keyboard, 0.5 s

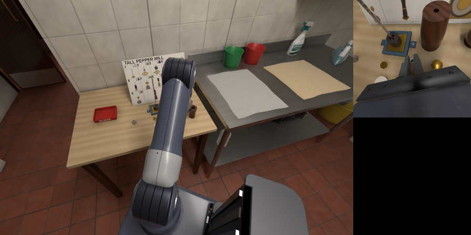R -54 709 689, -45 71 55, 77 -1 63, 11. Camera 745, 0 75 66, 100 0 0

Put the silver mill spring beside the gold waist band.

> f9 x11
